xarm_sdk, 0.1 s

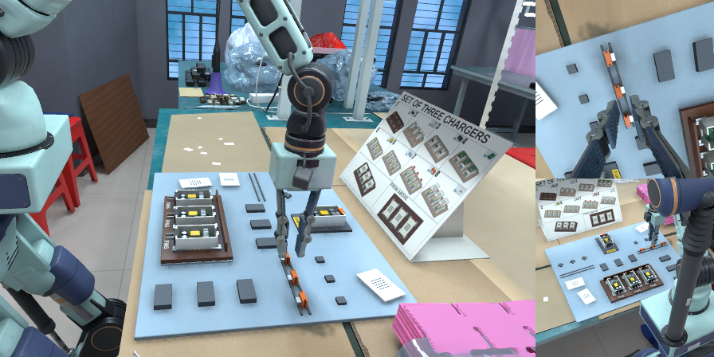R 503 -136 83, 0 0 -100, -100 4 0, 20. Base. Camera 290 -722 489, 24 88 -41, 97 -23 8
arm.set_servo_cartesian([502.9, -135.5, 83.4, 179.7, 0.1, -92.4])
arm.set_gripper_position(125)
base.move(0.0, 0.0, 0.0)

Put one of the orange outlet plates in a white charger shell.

arm.set_servo_cartesian([509.5, -147.2, 73.6, 180.0, -0.1, -92.4])
base.move(-0.1, -0.1, 0.0)
